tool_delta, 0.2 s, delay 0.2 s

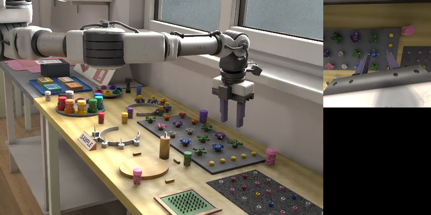R 221 380 1092, 9 99 9, 69 0 -73, 44. Base. Camera 488, 2 31 95, 100 -5 0

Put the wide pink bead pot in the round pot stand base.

R523596508498503510500 B500500500
